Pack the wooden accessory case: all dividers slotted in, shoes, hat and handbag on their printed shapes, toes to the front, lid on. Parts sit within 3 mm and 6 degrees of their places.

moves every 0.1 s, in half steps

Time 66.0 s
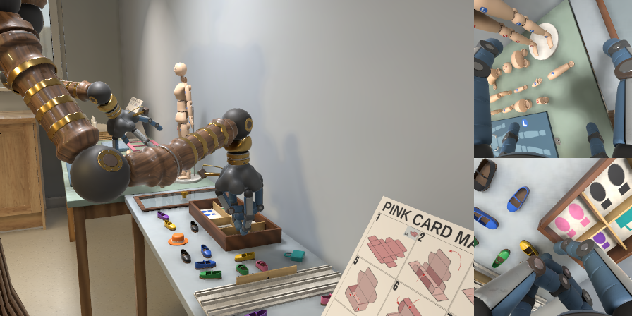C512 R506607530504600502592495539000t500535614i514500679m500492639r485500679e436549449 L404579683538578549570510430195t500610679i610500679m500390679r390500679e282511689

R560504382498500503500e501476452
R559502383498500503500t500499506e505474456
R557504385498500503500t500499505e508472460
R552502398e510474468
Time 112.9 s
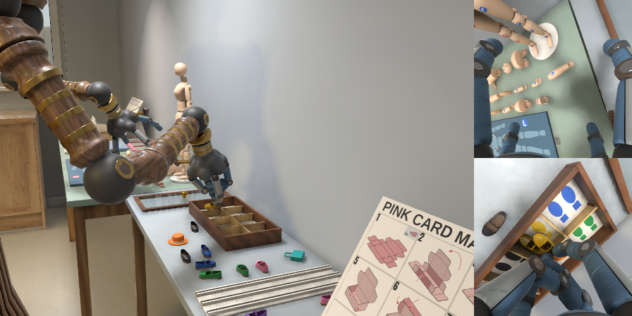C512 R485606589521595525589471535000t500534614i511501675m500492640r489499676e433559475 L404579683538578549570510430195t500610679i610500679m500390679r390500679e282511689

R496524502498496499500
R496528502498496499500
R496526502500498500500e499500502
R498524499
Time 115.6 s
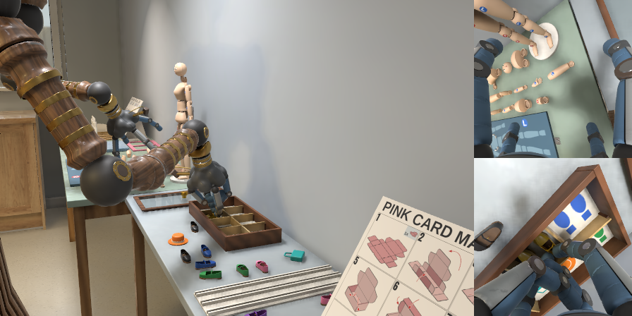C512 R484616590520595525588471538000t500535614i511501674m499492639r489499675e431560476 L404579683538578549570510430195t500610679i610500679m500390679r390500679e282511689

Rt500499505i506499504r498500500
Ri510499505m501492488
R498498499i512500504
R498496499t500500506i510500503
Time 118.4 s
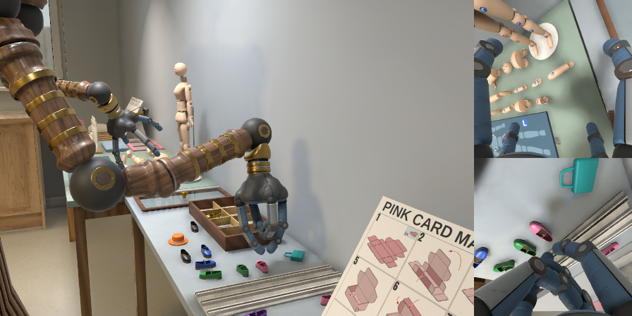C512 R519608503508594467535466413000t500535615i512500679m499492640r488500679e430559465 L404579683538578549570510430195t500610679i610500679m500390679r390500679e282511689

Rt500499505m501492488
hold
Rt500500506i507500501r493500501
Rt500500507
Ri507500501r493500501
Ri503500500r497500499
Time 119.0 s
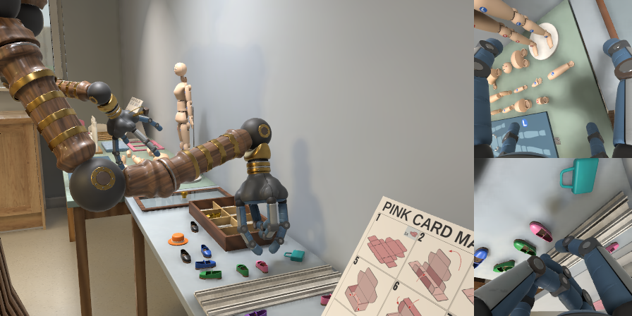C512 R519608503508594467536466413000t500535614i519500680m500492639r481500680e430559465 L404579683538578549570510430195t500610679i610500679m500390679r390500679e282511689

hold
hold
Rt500499506
Rt500499505
hold
Rt500499506
Rt500500507
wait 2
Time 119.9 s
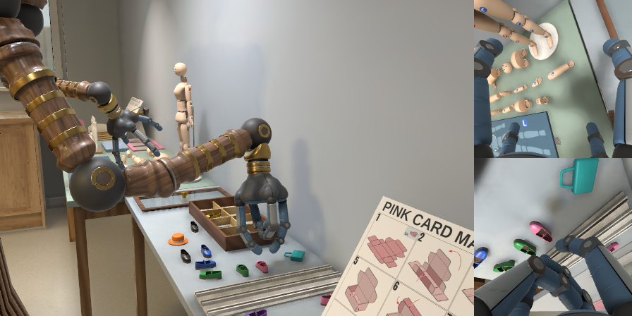C512 R519608503508594467536466413000t500535614i519500679m500492639r481500679e430559465 L404579683538578549570510430195t500610679i610500679m500390679r390500679e282511689

R497508501500502500500
R496518502
R494526506500502500500t500499506
R492528505500504500500t500499505
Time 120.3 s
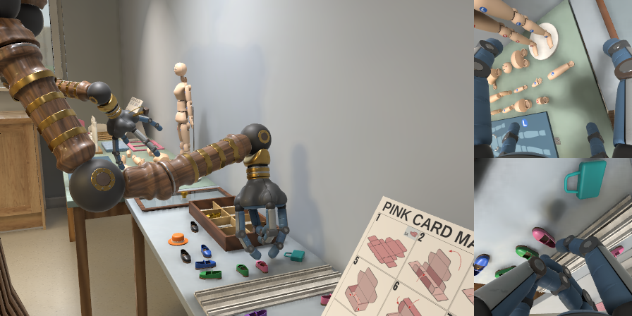C512 R518613504507594466534466412000t500535615i519500679m500492640r481500679e430560466 L404579683538578549570510430195t500610679i610500679m500390679r390500679e282511689

R496526500
R500520493t500499506
R501514491t500500507
R500510493
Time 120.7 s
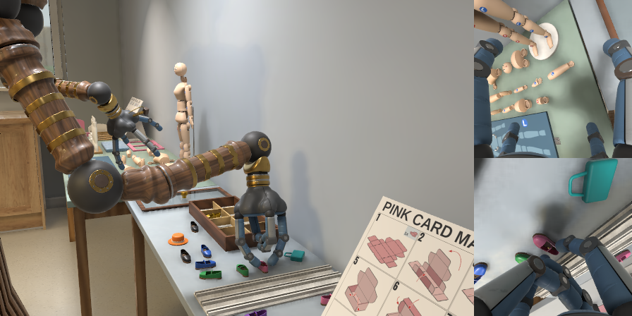C512 R518617503507594466533466412000t500535614i519500679m500492639r481500679e428561467 L404579683538578549570510430195t500610679i610500679m500390679r390500679e282511689

hold
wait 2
Rt500499506
Rt500499505i493500499r507500499
Ri484500491r516500491
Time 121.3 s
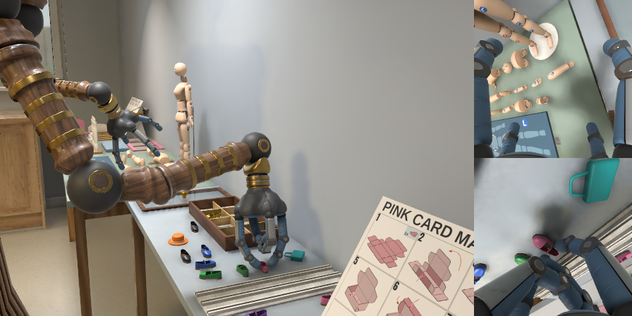C512 R518618503507594466533466412000t500535614i518500679m500492640r482500679e428561467 L404579683538578549570510430195t500610679i610500679m500390679r390500679e282511689

Rt500499506i484500491r516500491
Rt500500507i485500491r515500491
Ri485500490r515499490
hold
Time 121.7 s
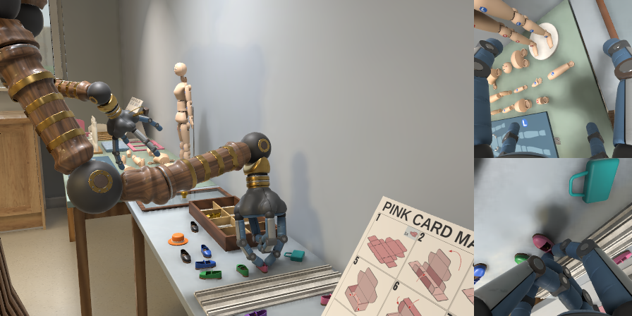C512 R518618503507594466533466412000t500535614i511500676m500492639r489500676e428561467 L404579683538578549570510430195t500610679i610500679m500390679r390500679e282511689

hold
Rr515500490
Rt500499506
Rt500499505
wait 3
R499496497
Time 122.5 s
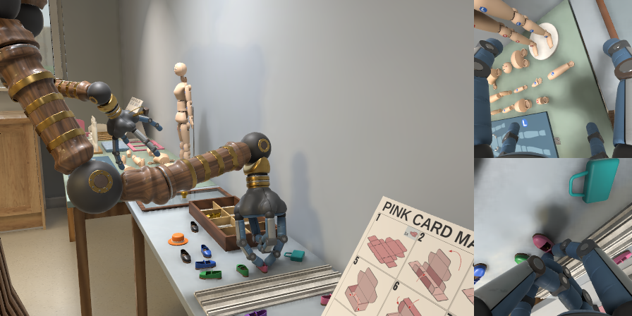C512 R518618503507594466533466412000t500534614i511500676m500492639r489500676e428561467 L404579683538578549570510430195t500610679i610500679m500390679r390500679e282511689

R498492499
R497484501
R495474504e510492495
R493462512500496500500
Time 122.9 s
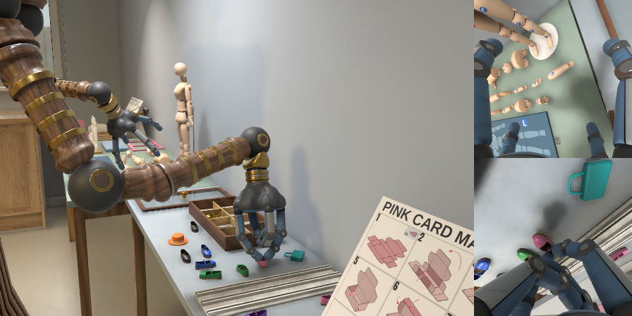C512 R518614504507594466533466412000t500534614i511500676m500492640r489500676e429560466 L404579683538578549570510430195t500610679i610500679m500390679r390500679e282511689

R491456523500490500500
R486460536501478503500
R481468542500464504500
R477478547499448506500e504496489
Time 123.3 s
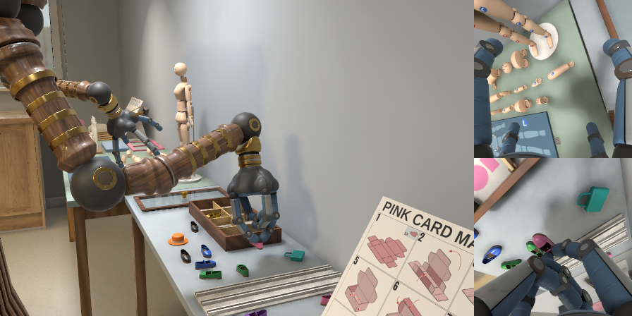C512 R514605513513594468553467422000t500534614i511500676m500492639r489500676e430559467 L404579683538578549570510430195t500610679i610500679m500390679r390500679e282511689

R476488548497434505500e502494480
R478496548494428506500e502494480
R478498548492426505500e505492480
R476498548491426504500e512488477
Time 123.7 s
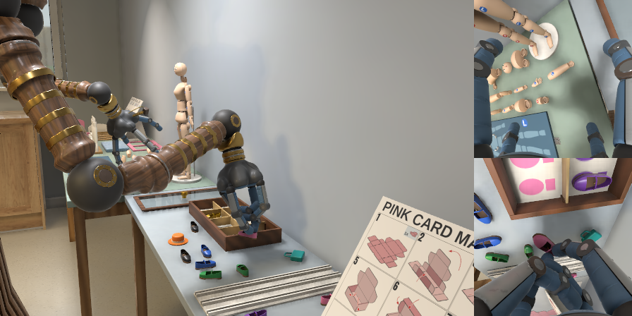C512 R511604523524593473584466458000t500534614i511500676m500492640r489500676e430558462 L404579683538578549570510430195t500610679i610500679m500390679r390500679e282511689

R476496548489428503500e517482475
R478496548485428502500e524476479
R478498548483428501500e530472481
R477500549484436500500e533472487
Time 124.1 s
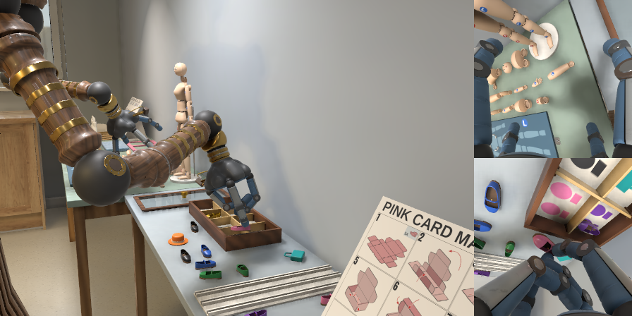C512 R506604535537591479593466513000t500534614i511500676m500492640r489500676e435553457 L404579683538578550570510430195t500610679i610500679m500390679r390500679e282511689

R477500549487446499500
R481502542489462498500
R485504533493476500500
R490506520497488501500
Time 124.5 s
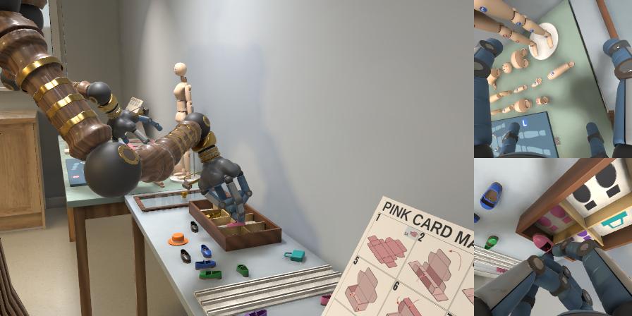C512 R502605546543589483583468545000t500534614i511500676m500492639r489500676e441550458 L404579683538578549570510430195t500610679i610500679m500390679r390500679e282511689

R494506510
hold
hold
hold
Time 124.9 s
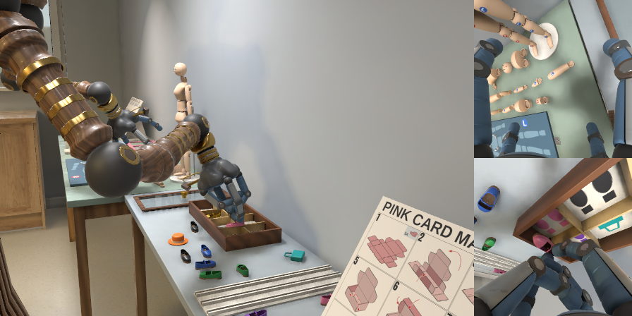C512 R502605547543589484583468546000t500534614i511500676m500492640r489500676e441550459 L404579683538578549570510430195t500610679i610500679m500390679r390500679e282511689

hold
R499508495
R500520493501500498500
R501526494
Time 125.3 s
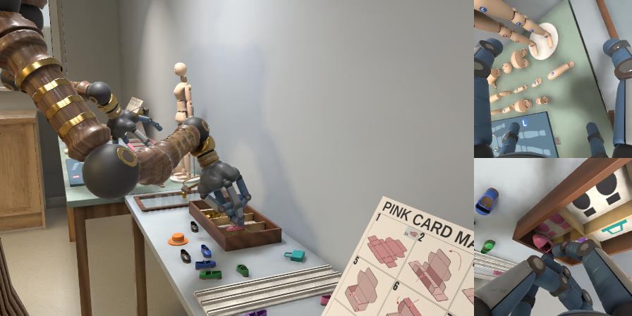C512 R502608546544588484583467546000t500534614i511500676m500492639r489500676e440550458 L404579683538578549570510430195t500610679i610500679m500390679r390500679e282511689

R501526494
R500526493e499500497
R499524495
R500516496
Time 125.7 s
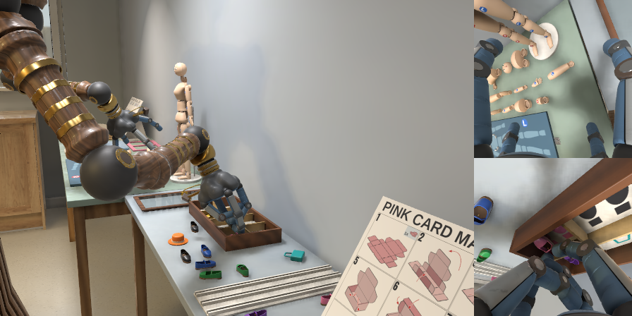C512 R502614545544588484583467546000t500534614i511500676m500492640r489500676e439551458 L404579683538578549570510430195t500610679i610500679m500390679r390500679e282511689

R500510496
hold
R500502496
R500502496
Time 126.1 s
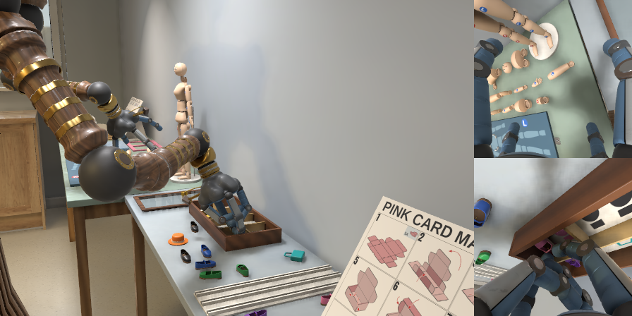C512 R503615545544588484583467546000t500534614i511501676m500492639r489500676e438552457 L404579683538578549570510430195t500610679i610500679m500390679r390500679e282511689

R500504496
R500504496
R500504496
R501506494
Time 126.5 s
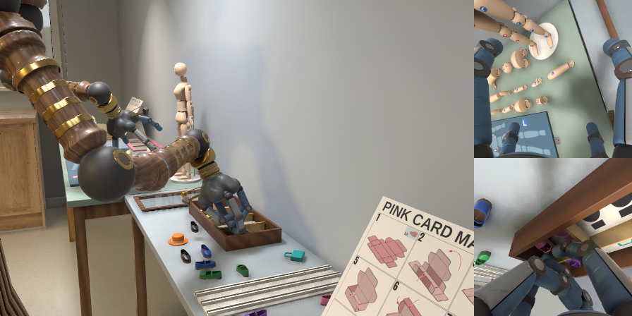C512 R503616545544588484583467546000t500534614i510501675m500492640r488500676e438552457 L404579683538578549570510430195t500610679i610500679m500390679r390500679e282511689

hold
R500504496
Rt500500506m500492487
Rt500500507i506500502r505500500
Ri510500503r507500499
Rr507499499
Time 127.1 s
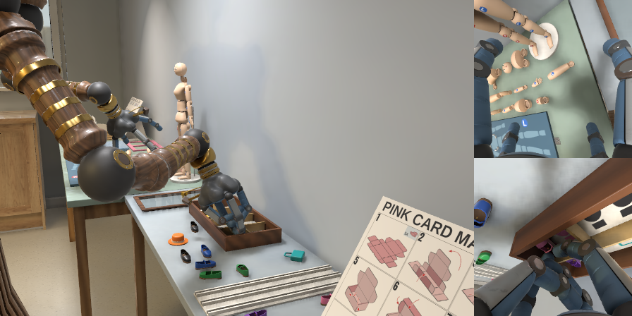C512 R503616544544588484583467545000t500535614i513502675m500492639r490500677e438552457 L404579683538578549570510430195t500610679i610500679m500390679r390500679e282511689

Ri511500503r507499499
Rr504499500
Rt500499506i509500504m500492488r499498502
Rt500499505i507499504r494498503
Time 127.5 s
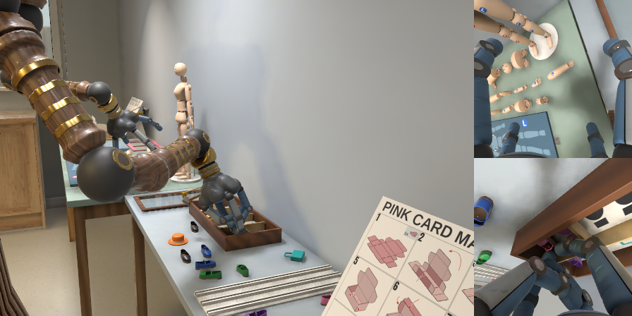C512 R503616544544588484583467545000t500535615i516502675m500492640r494500677e438552456 L404579683538578549570510430195t500610679i610500679m500390679r390500679e282511689

Ri504499504r489499504
R497506501t500500506i502500503r492500502
Rt500500507i501500503r492500501
Ri502500502r491501502
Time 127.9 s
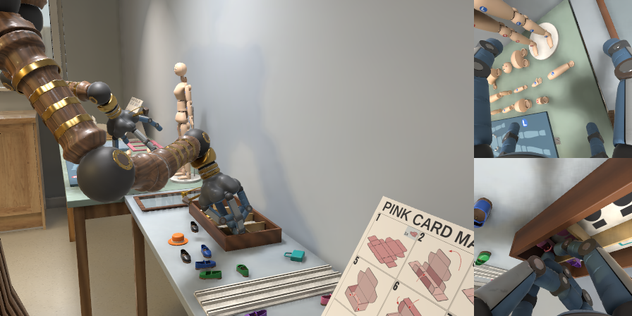C512 R503616544544589485583467545000t500535614i514502677m500492639r490500677e438552457 L404579683538578549571510430195t500610679i610500679m500390679r390500679e282511689

Ri504500501r489501504
Ri506500500r488501506
Ri508500500r491501505
R500500496t500499505i508499500r493501504
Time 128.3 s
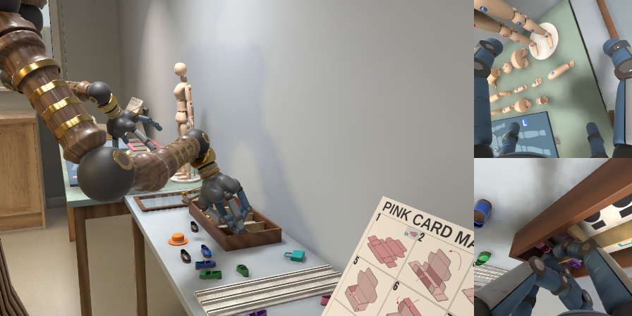C512 R503616545544588485583467545000t500535615i511502674m500492640r489500677e438552457 L404579683538578550571510430195t500610679i610500679m500390679r390500679e282511689

R500496496i510498503r494501504
R497484498i513498506r495500504
R491474495t500500506i510497506
R484466481504504500500t500500507i504498504r496499503
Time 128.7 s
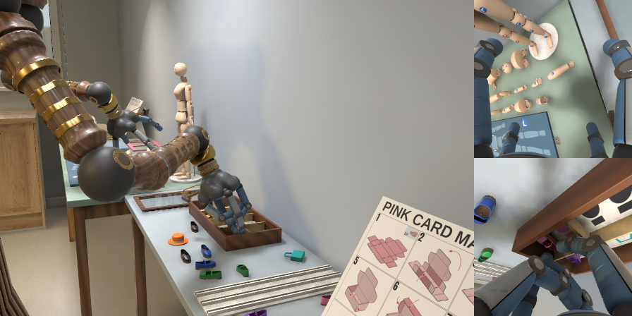C512 R502614544544589484583467545000t500534614i520501677m500492640r486501680e438551456 L404579683538578549570510430195t500610679i610500679m500390679r390500679e282511689

R478464459509510501500i494500500r501499499e484496457
R476470427516518500500i493501500r503500498e494470417
R474480400522524502500i492501499r504500497e502436380
R470488379525528506500i494500500e496414360
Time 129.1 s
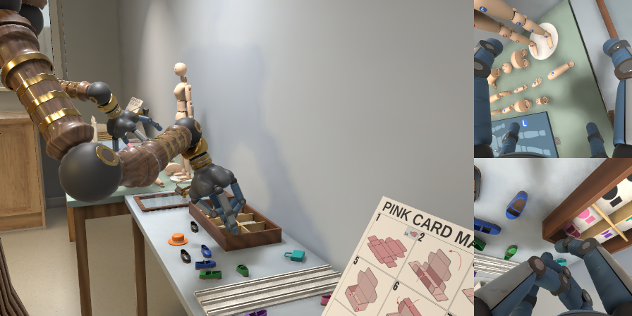C512 R497606530543590490587462531000t500535615i517500679m500492640r487500680e435545438 L404579683538578549570510430195t500610679i610500679m500390679r390500679e282511689

R468494371525530508500t500499506e484400355
R470498375525530508500t500499505e480392367
R472500383524528507500e457412385
R478504400519524507500t500500506e435452414
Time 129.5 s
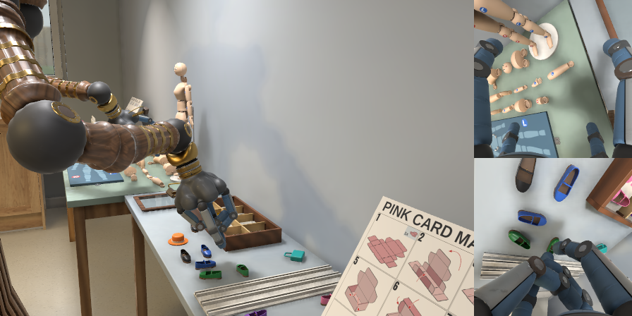C512 R490606504538593498593462504000t500534614i513500679m500492640r488500679e428524409 L404579683538578549570510430195t500610679i610500679m500390679r390500679e282511689

R485508423515520507500t500500507
R492510451509512505500
R498512476
R501508494502502501500
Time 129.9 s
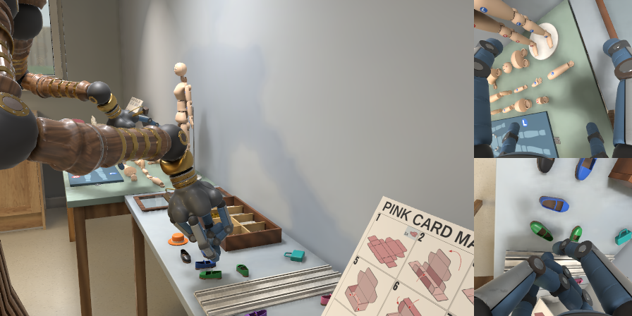C512 R488608492535594501593465492000t500535614i513500679m500492639r488500679e417522400 L404579683538578550570510430195t500610679i610500679m500390679r390500679e282511689

hold
Rt500499506
Rt500499505
hold
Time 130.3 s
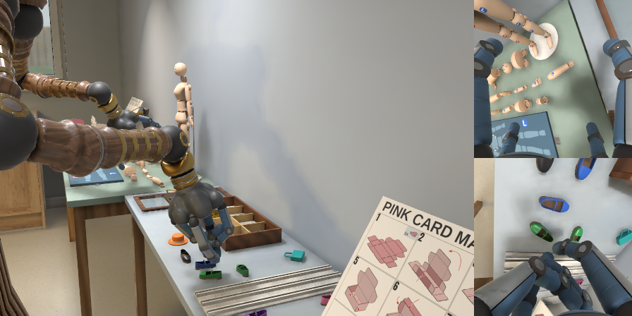C512 R488609492535594502594466491000t500535614i513500679m500492640r488500679e417522400 L404579683538578550570510430195t500610679i610500679m500390679r390500679e282511689

Rt500500506
Rt500500507
hold
R497500501
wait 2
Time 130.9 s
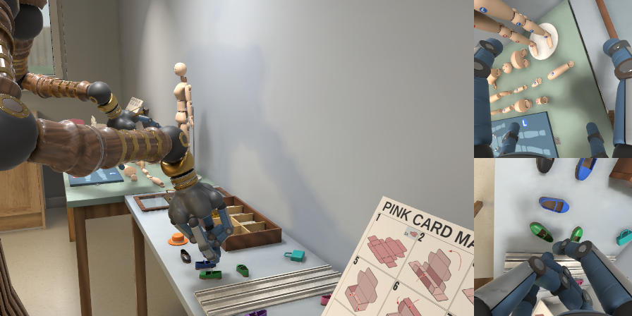C512 R488609493535594502594466491000t500535615i513500679m500492640r488500679e417523401 L404579683538578550570510430195t500610679i610500679m500390679r390500679e282511689

Rt500499506
Ri507500501r493500501
hold
Ri507500501r493500501
Rt500500507i503500500r496500500
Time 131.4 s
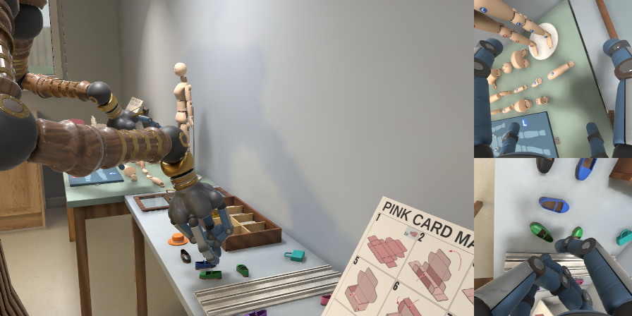C512 R488609493535594502594466491000t500534614i519500680m500492640r482500679e417523401 L404579683538578550570510430195t500610679i610500679m500390679r390500679e282511689

Ri501500499
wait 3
Rt500499506
Rt500499505
hold
Rt500499506
Rt500500507
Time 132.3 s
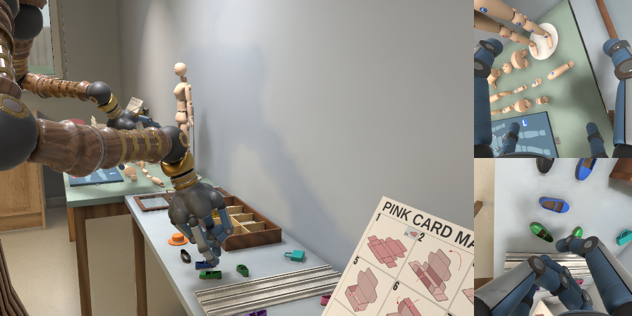C512 R488609493535594502594466491000t500534614i520500679m500492640r480500679e417523401 L404579683538578550570510430195t500610679i610500679m500390679r390500679e282511689

R498502499
R496510500
R493518500
R493524500500502500500
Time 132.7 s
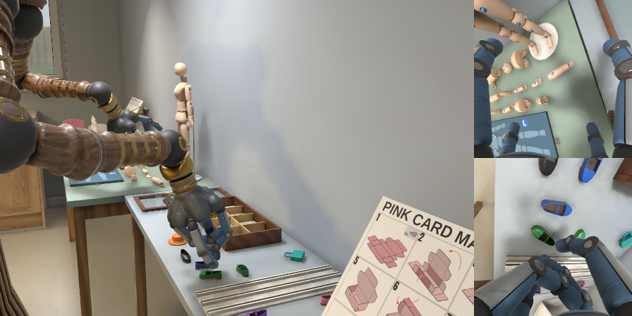C512 R487612493535594502593466491000t500535615i520500679m500492640r480500679e416524401 L404579683538578550570510430195t500610679i610500679m500390679r390500679e282511689

R493528500t500499506
R497526501t500499505
R503520499
R503514499t500499506
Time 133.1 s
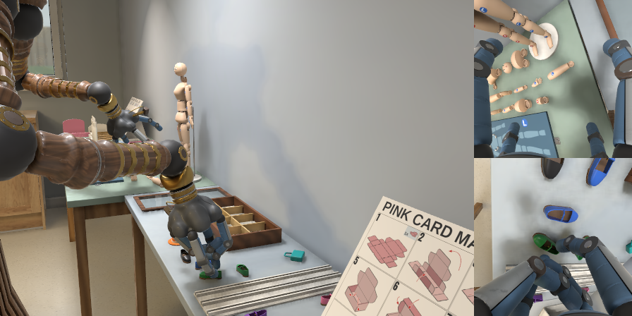C512 R488617493535594501593466491000t500534614i520500679m500492640r480500679e415527403 L404579683538578550570510430195t500610679i610500679m500390679r390500679e282511689

R502508501t500500507
hold
hold
Ri495500500r505500500
Ri484500491r516500491
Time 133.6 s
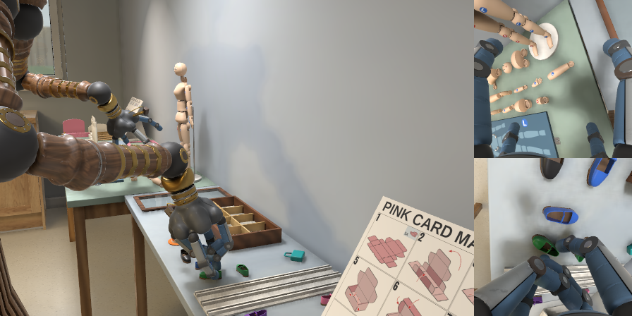C512 R488618493535594501593466491000t500535615i519500679m500492640r481500679e416527403 L404579683538578550570510430195t500610679i610500679m500390679r390500679e282511689

Rt500499505
Ri485500491r515500491
Ri485500490r515499490
Rt500500506
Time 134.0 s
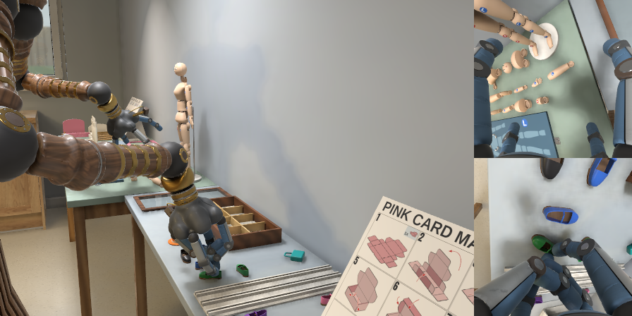C512 R488618493535594501593466491000t500534614i511500675m500492640r489500675e416527403 L404579683538578550570510430195t500610679i610500679m500390679r390500679e282511689

Rt500500507
hold
hold
R498496499
R498492499
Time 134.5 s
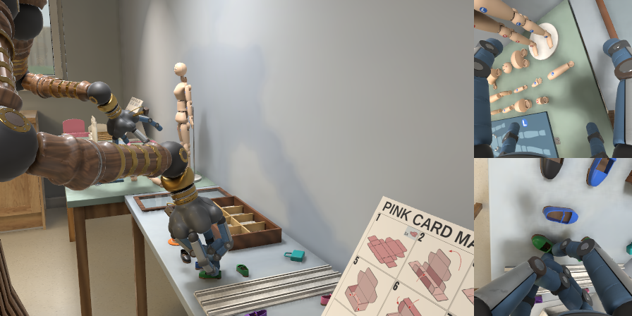C512 R488618493535594501593466491000t500535615i511500675m500492640r489500675e416527403 L404579683538578550570510430195t500610679i610500679m500390679r390500679e282511689

R497484501e508490498
R495474504
R496462514
R497454528
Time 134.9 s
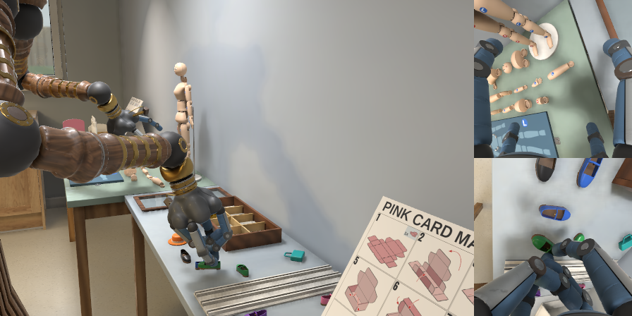C512 R487611495535594502593466491000t500535615i511500675m500492640r489500675e417525402 L404579683538578550570510430195t500610679i610500679m500390679r390500679e282511689

R499456556502496501500
R503466581505492503500e552508541
R506478602507488504500e564516557
R506488618508486502500e565524570
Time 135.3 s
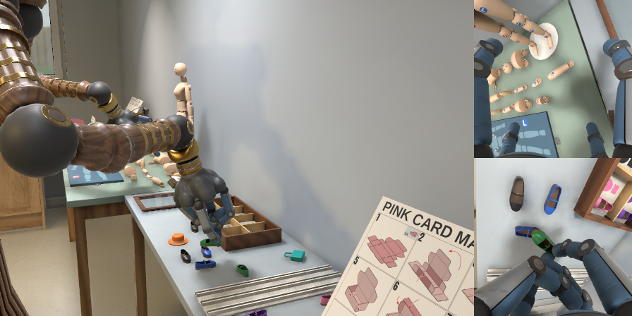C512 R488605512532594506595468495000t500535614i511501675m500492639r489499675e428527411 L404579683538578550571510430195t500610679i610500679m500390679r390500679e282511689

R507494628510484503500
R508496631510482503500
R506498630511482502500e554522584
R506498630512482500500e550518584
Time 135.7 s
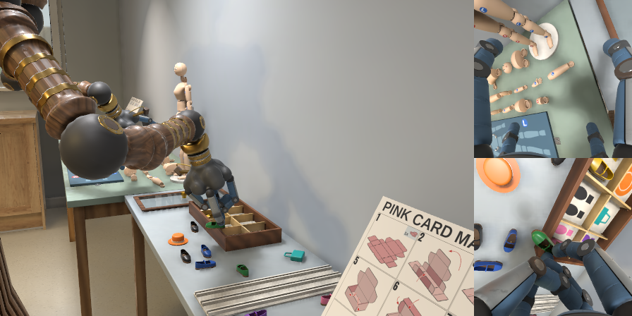C512 R490604541528595516596471505000t500535615i511501675m499492640r489499675e441533429 L404579683538578550570510430195t500610679i610500679m500390679r390500679e282511689

R509498629512484500500e546516586
R509498629513484501500e542514589
R509498629514482499500e538508588
R509498629514482499500e535504589
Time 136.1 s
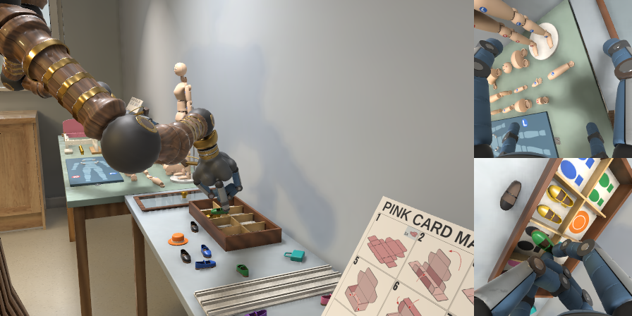C512 R492604571524593527595471515000t500535614i511501675m499492639r489499675e452535450 L404579683538578550571510430195t500610679i610500679m500390679r390500679e282511689

R510498627513484498500e533502592
R509498625513484498500e529500592
R508498619513486498500e524496589
R508500607511488497500e518494583
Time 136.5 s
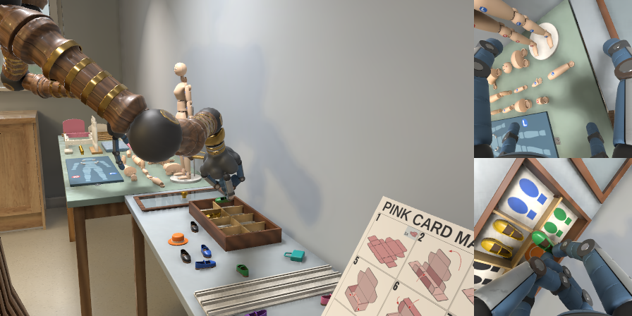C512 R494604602519590538592470525000t500535615i511501675m499492640r489499675e459535471 L404579683538578550571510430195t500610679i610500679m500390679r390500679e282511689

R508502584509492496500e511496567
R506504560508494498500e506498548
R504504533
R504504509
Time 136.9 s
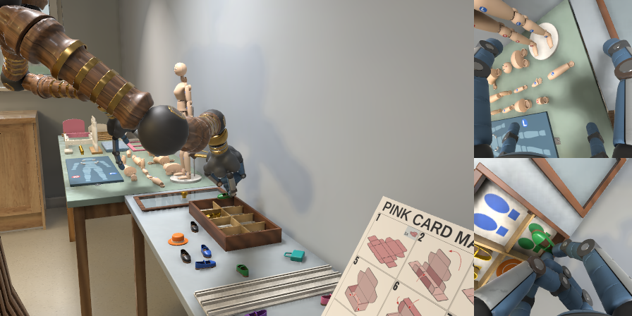C512 R495605615518589542591469527000t500535614i511501675m499492639r489499675e461534483 L404579683538578549570510430195t500610679i610500679m500390679r390500679e282511689

R501502498
hold
R499498497501500498500
hold
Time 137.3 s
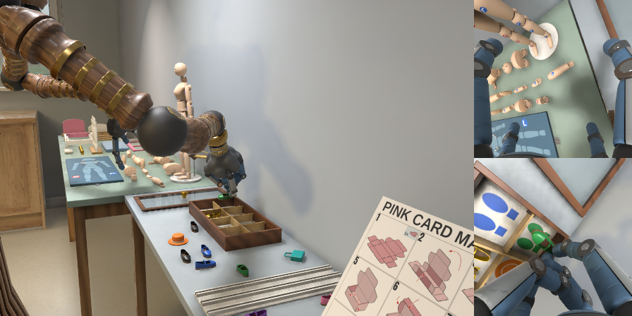C512 R495606615519589542591468527000t500535615i511501675m499492640r489499675e461534483 L404579683538578549570510430195t500610679i610500679m500390679r390500679e282511689

R498500499
R500508500499498502500
R502518501
R501524503499498502500
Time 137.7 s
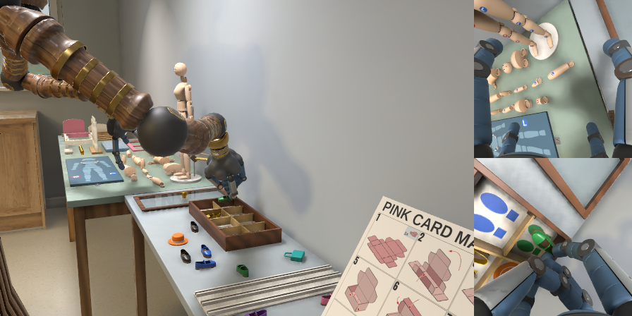C512 R496609615518589542591469528000t500535615i511501675m499492640r489499675e461535484 L404579683538578549570510430195t500610679i610500679m500390679r390500679e282511689

R499526502
R497524501
R498522499
R498516499e499500509
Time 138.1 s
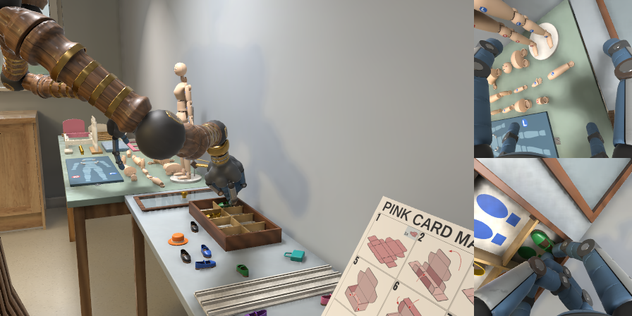C512 R495614616517589542591469529000t500535615i511501675m499492640r489499675e459537486 L404579683538578549570510430195t500610679i610500679m500390679r390500679e282511689

R498510499
R498506499
R497504501
R497504501
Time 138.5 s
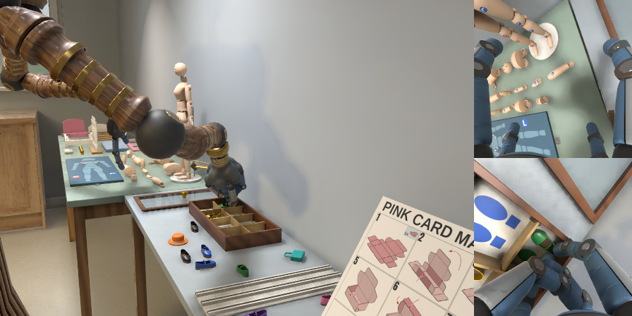C512 R495616616517589542591469528000t500535615i512501676m499492640r491499673e459536487 L404579683538578550570510430195t500610679i610500679m500390679r390500679e282511689

R497504501
R496504502
R496506502
hold
